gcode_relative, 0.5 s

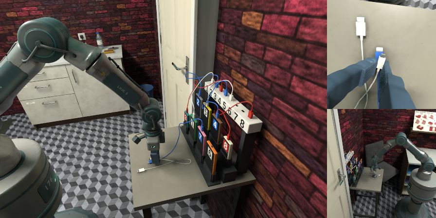R 618 -21 755, 0 1 -100, 20 98 1, 10. Base. Camera 559 -602 1360, 15 84 -52, 97 -22 -6

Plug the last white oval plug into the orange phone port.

G91 G1 X18.6 Y-31.1 Z34.0 A-0.5 B-0.3 C40.1 S0.3
